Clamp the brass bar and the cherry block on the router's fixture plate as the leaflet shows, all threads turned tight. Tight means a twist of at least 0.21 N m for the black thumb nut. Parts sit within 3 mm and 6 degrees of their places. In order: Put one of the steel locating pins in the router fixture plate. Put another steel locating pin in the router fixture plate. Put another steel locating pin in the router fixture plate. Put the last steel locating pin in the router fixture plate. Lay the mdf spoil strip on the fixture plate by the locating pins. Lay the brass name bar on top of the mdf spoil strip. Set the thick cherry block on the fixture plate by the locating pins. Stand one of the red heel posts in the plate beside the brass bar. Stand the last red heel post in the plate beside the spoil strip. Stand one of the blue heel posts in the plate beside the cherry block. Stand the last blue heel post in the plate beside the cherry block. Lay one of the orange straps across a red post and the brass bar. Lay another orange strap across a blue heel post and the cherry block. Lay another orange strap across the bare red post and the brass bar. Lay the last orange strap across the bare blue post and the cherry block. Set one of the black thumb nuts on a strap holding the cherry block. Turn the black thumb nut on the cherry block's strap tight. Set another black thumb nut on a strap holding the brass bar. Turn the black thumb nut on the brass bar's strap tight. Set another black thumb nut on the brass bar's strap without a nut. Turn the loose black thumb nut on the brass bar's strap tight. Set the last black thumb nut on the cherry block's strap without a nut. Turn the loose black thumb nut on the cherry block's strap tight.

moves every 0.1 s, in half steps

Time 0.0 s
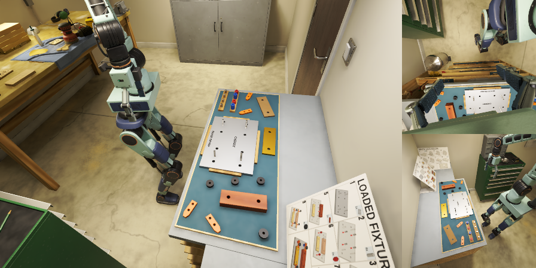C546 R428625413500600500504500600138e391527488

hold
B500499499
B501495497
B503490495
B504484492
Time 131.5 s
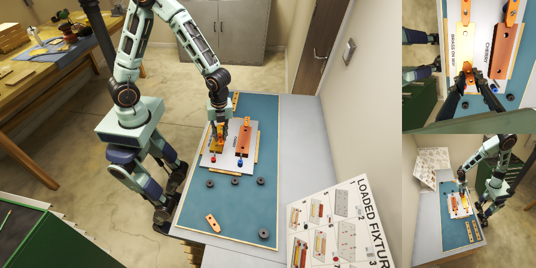C546 R505668408501600501600499501023e455538448

R456512423498556502500
R468520443498542502500
R483514471498522500500
hold
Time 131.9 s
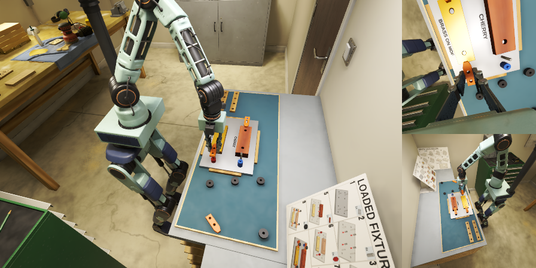C546 R499671397500600501597500474023e459540445

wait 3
R500500500
hold
hold
R500502500
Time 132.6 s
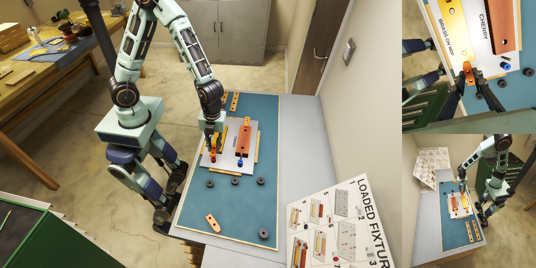C546 R499671398500600501597500475023e459540445

R502506502
R502510502
R500512500
R498512498
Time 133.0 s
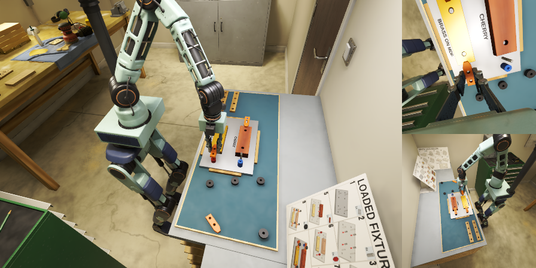C546 R500673398500600501597500475023e460540445

R500512500
R500512500
R500510500
R500510500
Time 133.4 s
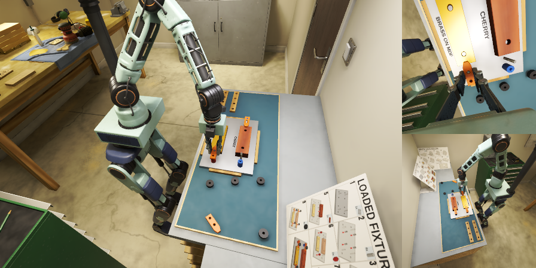C546 R500675398500600501597500475023e462542445

R500510500
R500512500
R500512500
R498510500
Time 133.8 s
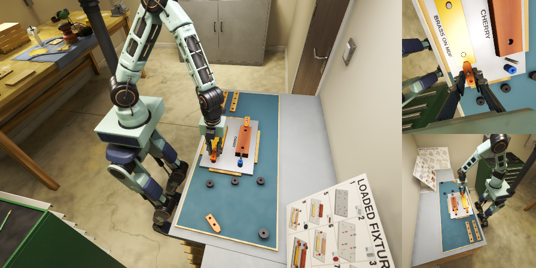C546 R500678398500600501597500475023e464543444

hold
hold
R500500500
hold
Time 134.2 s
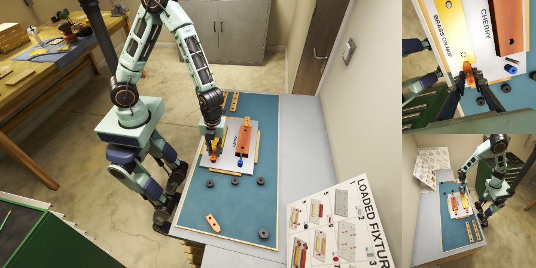C546 R499678398500600501597500475023e464543444

hold
hold
R500500500500500500513
hold
hold
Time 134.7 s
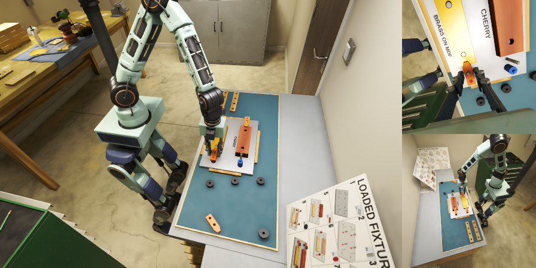C546 R499678398500600501597500475036e464543444

hold
hold
hold
R500476500
R501456494500498500504
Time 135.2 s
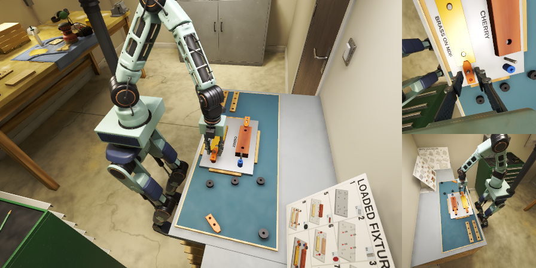C546 R500674398500600501597500475036e462542444

R498458464500488500500
R498472429500476500500
R495488403500468500500
R493496394500466502500
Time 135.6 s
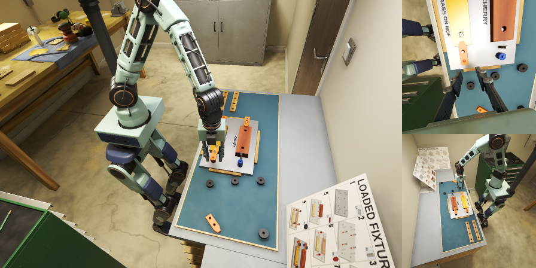C546 R498669381501600501600500494040e461540437

R494500387500466500500
R495502389500464500500
R492500388498464500500e527526432
R494500387498464500500e525528433
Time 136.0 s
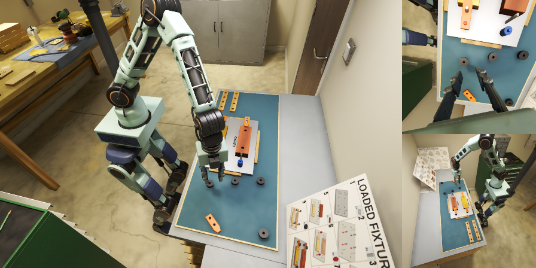C546 R497669356500600501598500521040e467545421

R494502387500464498500e519530425
R495506389500466498500
R496518395498466498500
R495534405498468500500
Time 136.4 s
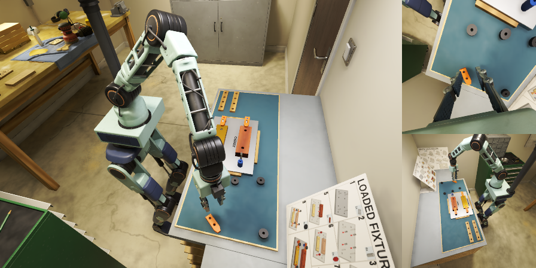C546 R496672333500600500589500546040e471553404

R496546434498476500500
R498548466498486498500
R500530488
R502510498498498498500
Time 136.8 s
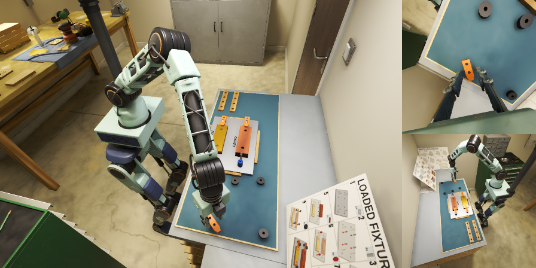C546 R495680325500600500584500554040e473560394

hold
R500500502500500500500
hold
hold
hold
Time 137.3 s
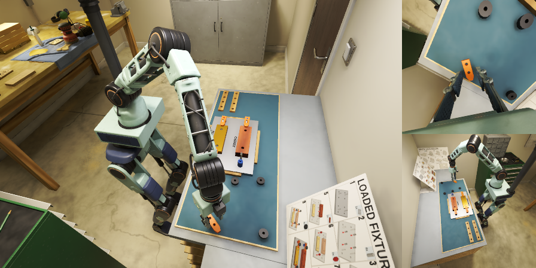C546 R495680325500600500584500554040e473560394

R498512500
R498524498
R498530498500502500500
R500528498500502500475
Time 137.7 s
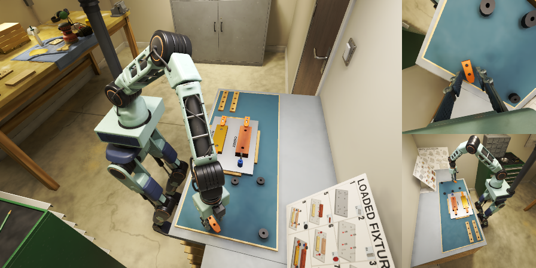C546 R495684325500600500584500554040e474562393

R500518500
hold
hold
hold
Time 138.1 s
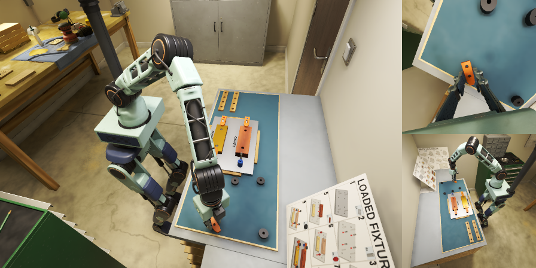C546 R495686325500600500585500553023e475563392

hold
hold
hold
R500484500
R500464502500494500500
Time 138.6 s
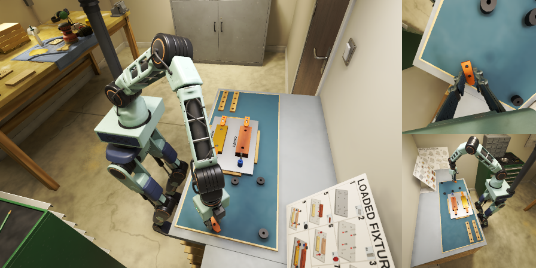C546 R495685325500600500585500553023e474563392

R506440513500466500500
R515422528500434500500
R528424556500412500500e467444544
R541438582500404500500
